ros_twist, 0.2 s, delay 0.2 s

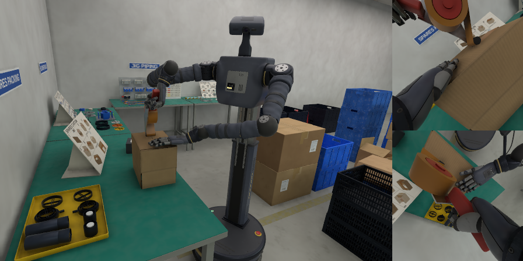R 566 -246 410, 82 -41 -41, -28 34 -90, 0, tips 41 63 102, 20 38 75, 5 40 73, -10 38 59, -22 38 54. L 482 -174 160, 30 -34 -89, -61 65 -45, 29, tips 57 -103 75, 27 -142 99, 4 -151 104, -18 -143 99, -40 -122 85. Base. Camera 1252 554 625, -78 -55 -30, -59 80 5

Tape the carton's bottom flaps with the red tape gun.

right_twist: {linear: {x: 0.002, y: 0.001, z: 0.001}, angular: {x: 0.00, y: 0.00, z: 0.00}}
right_gripper: {position: 0.000}
right_thumb: {thumb_x: 0.000, thumb_y: 0.000, thumb_z: 0.000}
right_index: {index_x: 0.000, index_y: 0.000, index_z: 0.000}
right_middle: {middle_x: 0.000, middle_y: 0.000, middle_z: 0.000}
right_ring: {ring_x: 0.000, ring_y: 0.000, ring_z: 0.000}
right_little: {little_x: 0.000, little_y: 0.000, little_z: 0.000}
left_twist: {linear: {x: -0.182, y: 0.124, z: 0.041}, angular: {x: 0.28, y: 0.23, z: -0.34}}
left_gripper: {position: 0.029}
left_thumb: {thumb_x: -0.005, thumb_y: 0.001, thumb_z: -0.004}
left_index: {index_x: 0.000, index_y: -0.002, index_z: -0.006}
left_middle: {middle_x: 0.006, middle_y: -0.017, middle_z: -0.017}
left_ring: {ring_x: -0.005, ring_y: -0.006, ring_z: -0.006}
left_little: {little_x: 0.000, little_y: 0.000, little_z: 0.000}
cmd_vel: {linear: {x: 0.000, y: 0.000}, angular: {z: 0.00}}
